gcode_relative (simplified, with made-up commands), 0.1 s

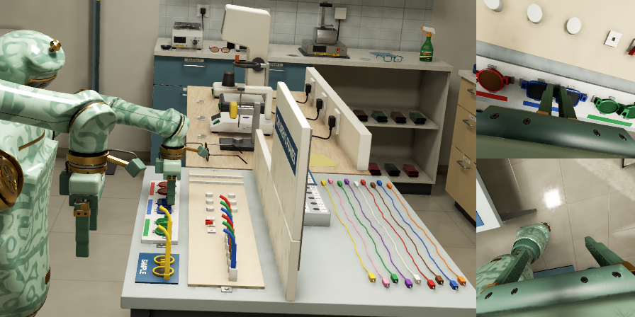R 286 -379 228, 0 0 -100, 0 -100 0, 110. L 419 397 28, 1 0 -100, 3 -100 0, 12. Base. Camera 439 -1661 751, 7 96 -28, 100 -6 6

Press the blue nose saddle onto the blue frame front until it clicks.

T2 G91 G1 X0.0 Y0.0 Z0.0 A0.0 B0.0 C0.0 S0.0
